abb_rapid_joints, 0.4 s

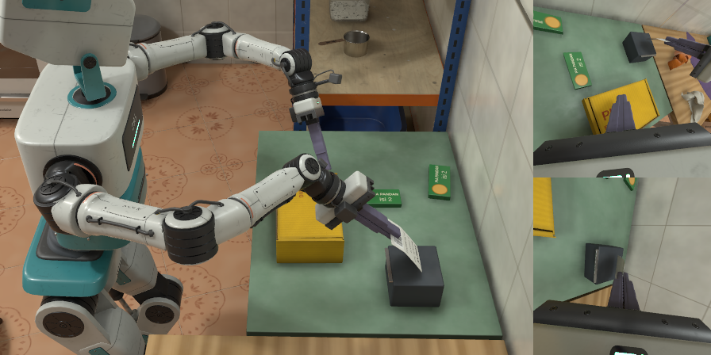R joints 105 32 -110 89 -125 56 -16, 705 -170 1013, 77 -1 -64, 64 -1 77, 0. L joints 80 41 -71 91 -86 64 40, 574 76 992, 27 -57 -77, -20 -82 53, 0. Torso joints 342. Base. Camera 466 -1223 2083, -2 76 -66, 100 1 -1
T_ROB_R: MoveAbsJ [105.2,32.2,-109.5,88.8,-125.2,55.9,-16.3], vmax, fine, tool0;
T_ROB_R: g_MoveTo 0.3;
T_ROB_L: MoveAbsJ [80.3,41.0,-71.4,91.5,-86.2,64.5,40.4], vmax, fine, tool0;
T_ROB_L: g_MoveTo 0.0;
Set_torso [341.8];
Set_base [0.0,0.0,0.0];

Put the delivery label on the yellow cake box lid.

T_ROB_R: MoveAbsJ [107.4,30.6,-109.5,100.8,-128.4,64.2,-5.3], vmax, fine, tool0;
T_ROB_R: g_MoveTo 0.0;
T_ROB_L: MoveAbsJ [80.4,41.0,-71.3,91.4,-86.1,64.6,40.4], vmax, fine, tool0;
Set_torso [340.8];
